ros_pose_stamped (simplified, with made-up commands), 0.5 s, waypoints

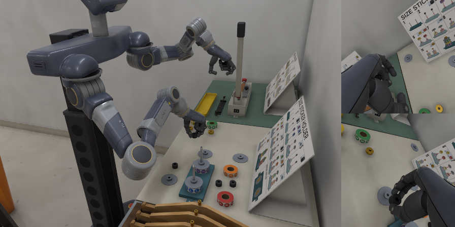R 380 57 112, 0 1 -100, 73 69 1, 16, tips 15 30 124, 24 61 125, 6 61 125, -10 43 56, -22 42 51. L 452 260 311, 0 0 -100, -99 -11 0, 23, tips 17 -20 107, 16 -74 108, 6 -44 74, -10 -40 66, -22 -39 60. Base. Camera 637 -874 697, -32 83 -45, 94 34 -5
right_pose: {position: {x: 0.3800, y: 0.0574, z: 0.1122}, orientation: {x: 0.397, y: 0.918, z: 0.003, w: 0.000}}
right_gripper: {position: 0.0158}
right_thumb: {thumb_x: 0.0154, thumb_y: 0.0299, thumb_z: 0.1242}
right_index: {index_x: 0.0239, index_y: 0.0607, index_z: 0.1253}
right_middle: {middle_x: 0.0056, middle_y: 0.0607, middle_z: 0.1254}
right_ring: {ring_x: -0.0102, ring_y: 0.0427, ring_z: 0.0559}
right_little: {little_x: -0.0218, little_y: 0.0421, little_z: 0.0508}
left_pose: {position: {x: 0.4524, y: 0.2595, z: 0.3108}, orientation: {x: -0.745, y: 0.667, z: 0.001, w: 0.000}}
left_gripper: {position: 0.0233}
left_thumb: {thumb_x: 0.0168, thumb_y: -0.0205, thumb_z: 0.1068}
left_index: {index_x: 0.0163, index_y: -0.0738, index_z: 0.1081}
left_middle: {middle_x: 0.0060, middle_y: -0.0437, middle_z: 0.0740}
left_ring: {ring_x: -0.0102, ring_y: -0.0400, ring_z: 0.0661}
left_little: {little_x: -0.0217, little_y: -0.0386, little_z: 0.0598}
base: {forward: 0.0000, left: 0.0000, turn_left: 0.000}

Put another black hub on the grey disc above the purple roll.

right_pose: {position: {x: 0.4277, y: -0.0349, z: 0.1498}, orientation: {x: 0.392, y: 0.920, z: -0.002, w: -0.001}}
right_gripper: {position: 0.0018}
right_thumb: {thumb_x: 0.0164, thumb_y: 0.0468, thumb_z: 0.1192}
right_index: {index_x: 0.0224, index_y: 0.0521, index_z: 0.1225}
right_middle: {middle_x: 0.0055, middle_y: 0.0519, middle_z: 0.1216}
right_ring: {ring_x: -0.0104, ring_y: 0.0431, ring_z: 0.0559}
right_little: {little_x: -0.0214, little_y: 0.0421, little_z: 0.0507}
left_pose: {position: {x: 0.4523, y: 0.2590, z: 0.3110}, orientation: {x: -0.745, y: 0.667, z: -0.001, w: 0.002}}
left_thumb: {thumb_x: 0.0164, thumb_y: -0.0200, thumb_z: 0.1067}
left_index: {index_x: 0.0172, index_y: -0.0735, index_z: 0.1081}
left_middle: {middle_x: 0.0063, middle_y: -0.0437, middle_z: 0.0742}
left_ring: {ring_x: -0.0102, ring_y: -0.0403, ring_z: 0.0659}
left_little: {little_x: -0.0214, little_y: -0.0399, little_z: 0.0586}
base: {forward: 0.0007, left: -0.0006, turn_left: 0.000}
